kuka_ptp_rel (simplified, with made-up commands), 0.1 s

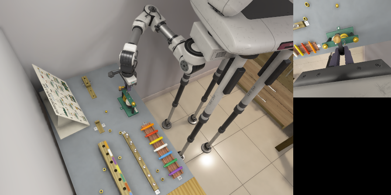R joints 73 101 -83 134 -75 89 48, 572 -28 169, -4 -1 -100, 23 -97 0, 15. Torso joints 574. Base. Camera 761 652 1056, -25 -54 -81, -95 29 10

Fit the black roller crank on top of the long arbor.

PTP_REL {A1 0.09, A2 -0.19, A3 -0.41, A4 -0.08, A5 -0.41, A6 -0.13, A7 -0.24}
GRIP(0.0)
